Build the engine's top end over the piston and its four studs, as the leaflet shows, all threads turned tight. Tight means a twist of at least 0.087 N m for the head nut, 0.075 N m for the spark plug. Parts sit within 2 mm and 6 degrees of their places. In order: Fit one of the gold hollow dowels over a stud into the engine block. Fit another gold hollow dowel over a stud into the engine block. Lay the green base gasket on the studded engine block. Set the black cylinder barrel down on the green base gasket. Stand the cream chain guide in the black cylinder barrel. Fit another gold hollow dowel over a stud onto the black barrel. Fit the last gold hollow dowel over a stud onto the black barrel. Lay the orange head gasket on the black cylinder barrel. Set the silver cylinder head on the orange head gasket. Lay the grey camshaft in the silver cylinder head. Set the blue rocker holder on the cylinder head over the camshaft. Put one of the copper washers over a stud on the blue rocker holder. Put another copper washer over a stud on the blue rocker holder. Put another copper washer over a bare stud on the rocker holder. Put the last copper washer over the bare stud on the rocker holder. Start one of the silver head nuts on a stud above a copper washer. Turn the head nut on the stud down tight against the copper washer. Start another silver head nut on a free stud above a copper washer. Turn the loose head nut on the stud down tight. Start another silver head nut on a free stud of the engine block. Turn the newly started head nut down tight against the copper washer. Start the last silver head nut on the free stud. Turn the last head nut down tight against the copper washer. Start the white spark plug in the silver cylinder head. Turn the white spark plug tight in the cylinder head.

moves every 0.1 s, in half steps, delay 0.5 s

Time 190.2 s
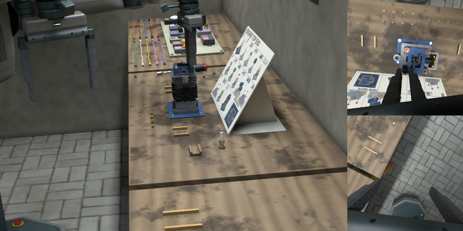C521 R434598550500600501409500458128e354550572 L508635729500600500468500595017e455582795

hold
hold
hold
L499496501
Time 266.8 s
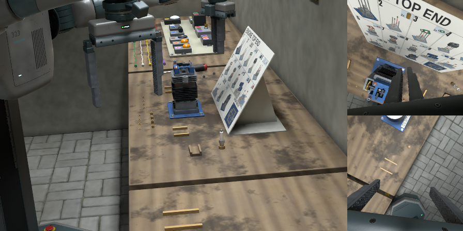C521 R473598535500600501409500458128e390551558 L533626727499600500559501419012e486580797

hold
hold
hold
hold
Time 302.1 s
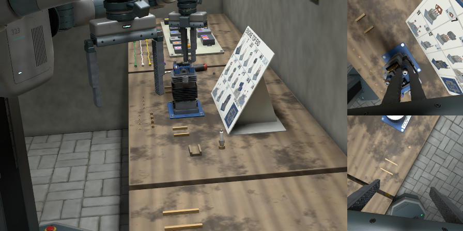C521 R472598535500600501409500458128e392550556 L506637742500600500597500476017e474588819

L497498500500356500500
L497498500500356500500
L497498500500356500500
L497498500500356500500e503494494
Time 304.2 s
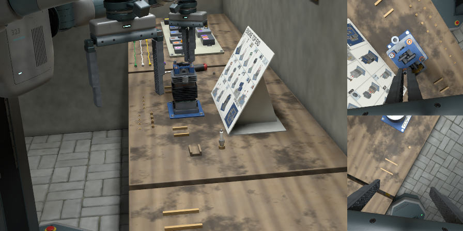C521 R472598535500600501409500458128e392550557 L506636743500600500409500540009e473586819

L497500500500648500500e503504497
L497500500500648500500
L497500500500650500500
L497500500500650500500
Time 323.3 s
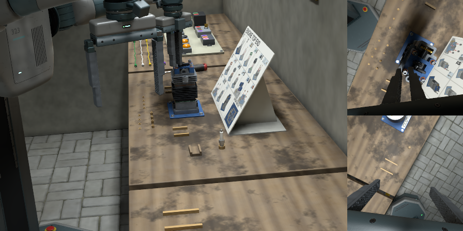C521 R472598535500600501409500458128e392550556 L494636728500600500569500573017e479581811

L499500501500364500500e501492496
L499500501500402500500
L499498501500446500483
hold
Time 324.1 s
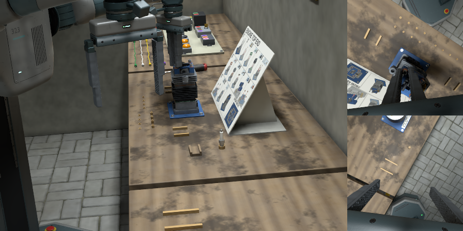C521 R472598535500600501409500458128e392549556 L494636728500600500426500567017e479579811

L497498500500592500500
L497498500500624500500
L497498500500638500500e503502497
L497498500500642500500
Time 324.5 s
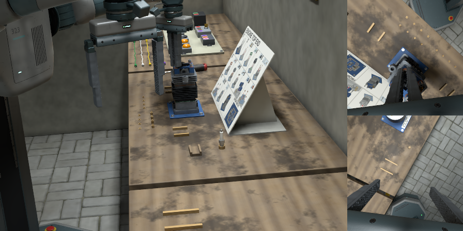C521 R472598535500600501409500458128e392549556 L494636728500600500420500560009e479579811

L497498500500644500500
L497498500500644500500
L496498502500644500500
L496498502500644500500e503506497
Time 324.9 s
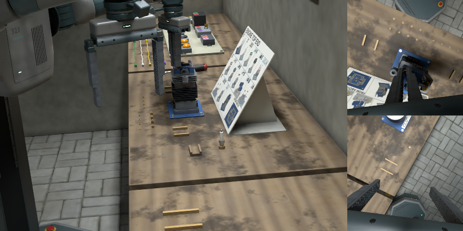C521 R472598535500600501409500458128e392549556 L494636728500600500451500587009e479580811

L496498502500644500500
L496498502500644500500
L496498502500644500500
L497498500500644500500e503504497
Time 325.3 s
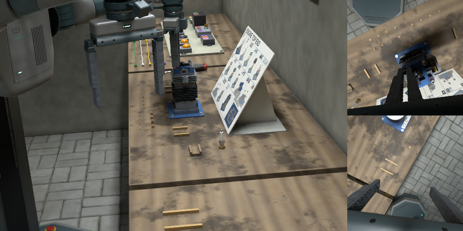C521 R472598535500600501409500458128e392549556 L494636728500600500520500598009e479581811

L499498501500644500500
L499498501500644500500
L499498501500644500500
L499498501500644500500e504506496
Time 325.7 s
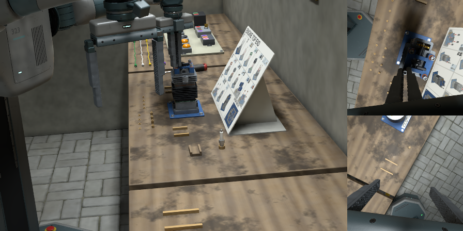C521 R472598535500600501409500458128e392549556 L494636728500600500591500542009e480582811

L499498501500644500500
L499498501500644500500
L499498501500644500500
L499498501500644500500e503504497
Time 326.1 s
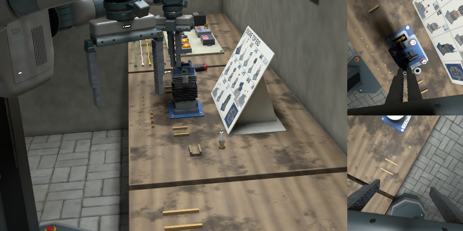C521 R472598535500600501409500458128e392550556 L494636728500600500596500471009e480583811

L499498501499644499500
L499498501499644499500
L499498501500644500500
L499498501500640500500
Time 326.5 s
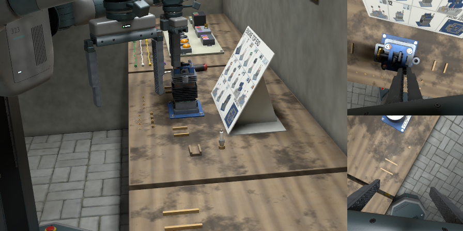C521 R472598535500600501409500458128e392549556 L494636728500600500533500406009e480584811

L497498500501606499500e504502496
L497498500501562499500
hold
hold
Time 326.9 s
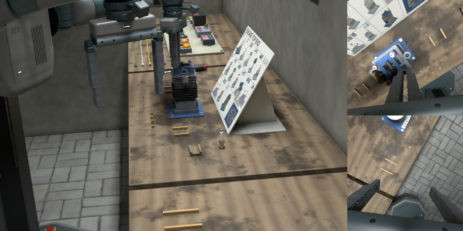C521 R472598535500600501409500458128e392549556 L494636728499600500453499412009e480585811

hold
hold
L497498500500500500510
L497498500500500500508
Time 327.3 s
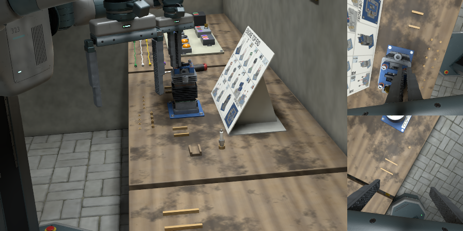C521 R472598535500600501409500458128e392549556 L494636728500600500409500458009e480586810

hold
hold
L499498501500482500500
L499498501500440500500
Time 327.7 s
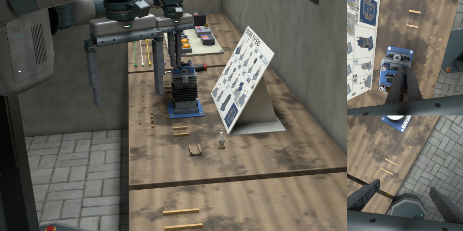C521 R472598535500600501409500458128e391549556 L494636728500600501408500461009e480586810

L499498501499398499500
L497498500499370499500e499496501
L497498500500360500500
L497498500500358500500
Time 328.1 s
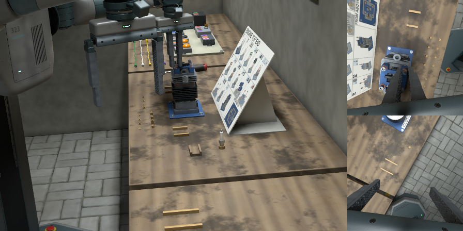C521 R472598535500600501409500458128e391549556 L494636728500600501408500461017e480586810

L499498499500356500500e501490499
L499498499500356500500
L497498500500356500500
L497498500500356500500
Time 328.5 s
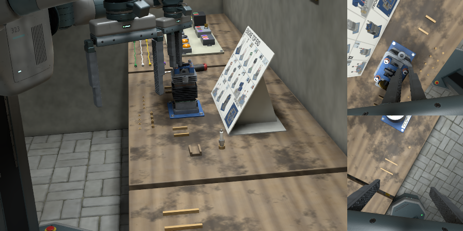C521 R472598535500600501409500458128e391549556 L494636728500600500428500431017e480585810

L499498501499356499500
L499498501499356499500e499494501
L499498501499356499500
L497498500500356500500
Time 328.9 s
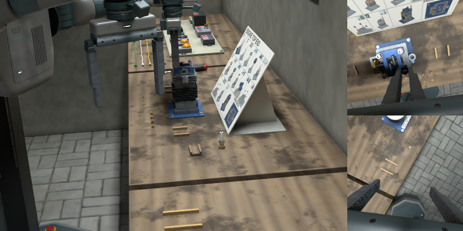C521 R472598535500600501409500458128e392550556 L494636728500600500512500401017e480584810

L497498500500356500500
L497498500500356500500e501494499
L497498500500356500500
L497498500500356500500
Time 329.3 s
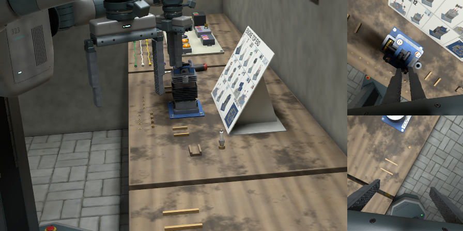C521 R472598535500600501409500458128e392549556 L494636728500600500581500442017e480583811

L497498500500356500500
L499498501500356500500e500492500
L499498501500356500500
L500498500500356500500
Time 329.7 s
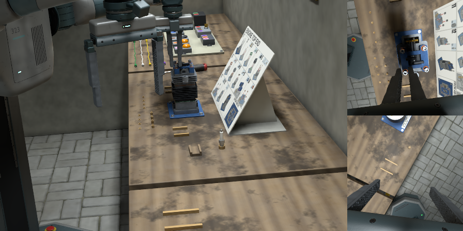C521 R472598535500600501409500458128e392549556 L494636728500600500598500521017e480583811

L499498499500356500500
L497498500500356500500e501490496
L497498500501356499500
L497498500501366499500
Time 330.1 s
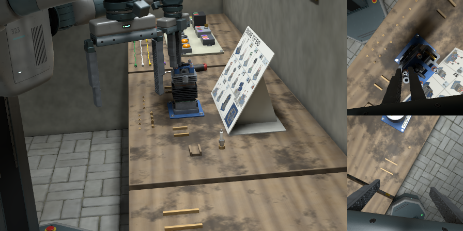C521 R472598535500600501409500458128e392549556 L494636728500600500551500586017e480582811

L497498500500406500500
L497498500500450500483
hold
hold
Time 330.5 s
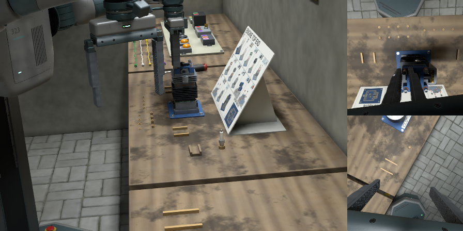C521 R472598535500600501409500458128e392549556 L494636728500600500481500598017e479580811

hold
L497498500500512500500
L497498500500552500500
L497498500500596500500
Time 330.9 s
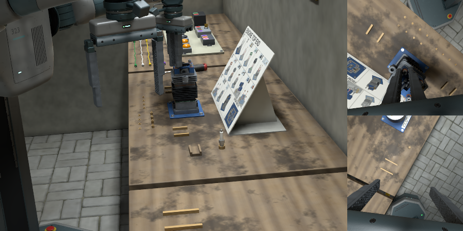C521 R472598535500600501409500458128e392549556 L494636728500600500421500562010e479579811

L497498500500626500500e503502497
L497498500500638500500
L497498500500642500500
L499498501500644500500
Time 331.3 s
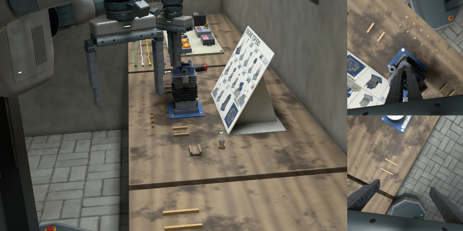C521 R472598535500600501409500458128e392549556 L494636728500600500421500561009e479579811

L497498500500644500500
L497498500500644500500e503504497
L497498500500644500500
L497498500500644500500
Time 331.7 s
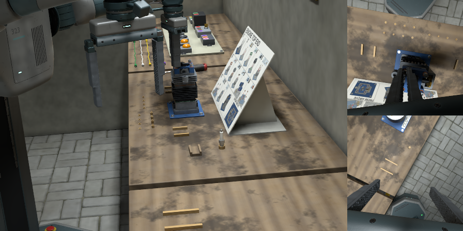C521 R472598535500600501409500458128e392549556 L494636728500600500471500596009e479580811

L497498500500644500500
L497498500500644500500e503506497
L497498500500644500500
L497498500500644500500
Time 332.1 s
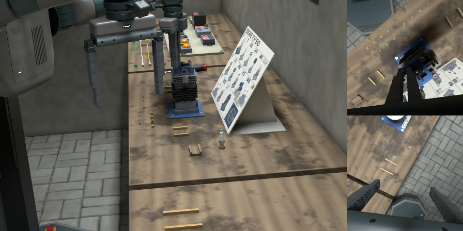C521 R472598535500600501409500458128e392549556 L494636728500600500542500591009e480582811

L497498500500644500500
L497498500500644500500e503506497
L497498500500644500500
L497498500500644500500
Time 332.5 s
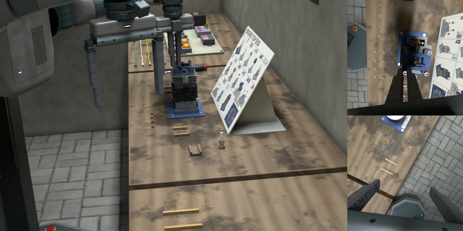C521 R472598535500600501409500458128e392550556 L494636728500600500598500520009e480583811

L497500500500644500500e503506497
L497500500500644500500
L497500500500644500500
L497500500500644500500
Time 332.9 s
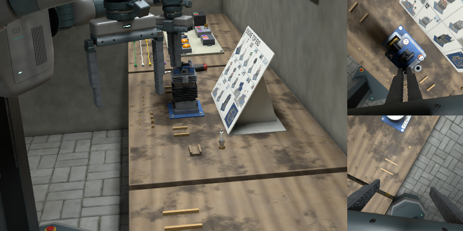C521 R472598535500600501409500458128e392550556 L494636728500600500581500441009e480584811

L497500500500644500500e503504497
L497500500500644500500
L497500500500640500500
L497500500500602500500
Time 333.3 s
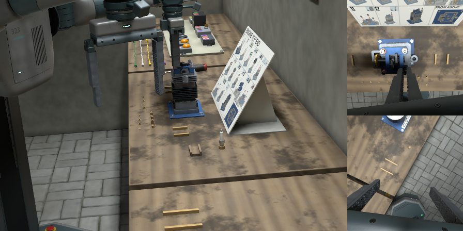C521 R472598535500600501409500458128e392549556 L494636728500600500511500401009e480584811

L497500500500558500500
hold
hold
hold
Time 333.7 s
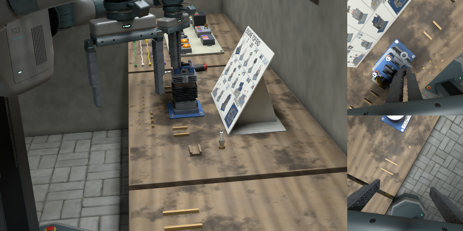C521 R472598535500600501409500458128e392549556 L494637728500600500434499425009e480585810

hold
L497498500500498500510
L497498500500498500508
hold
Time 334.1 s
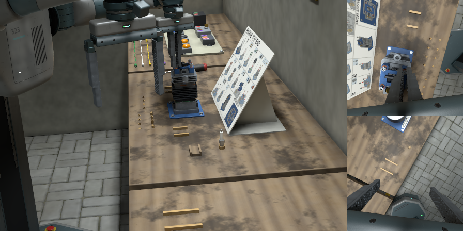C521 R472598535500600501409500458128e392549556 L494637728499600500408499461009e480586810

L499498501
L499498501500480500500
L499498501500436500500
L497498500500394500500e501492496
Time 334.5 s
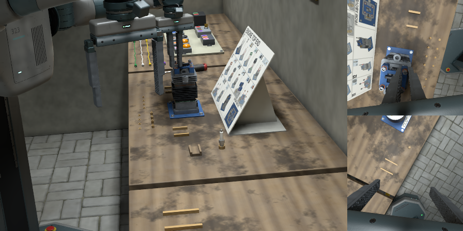C521 R472598535500600501409500458128e392549556 L494637728499600500408499462019e480586810

L497498500500368500500
L497498500501360499500
L497498500500356500500
L497498500500356500500e500492500
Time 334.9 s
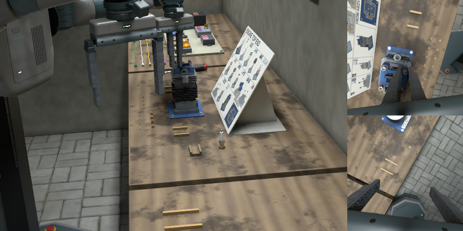C521 R472598535500600501409500458128e392549556 L494637728499600500410499456017e480586810

L499498501500356500500
L499498501500356500500
L497498500500356500500
L499498499500356500500
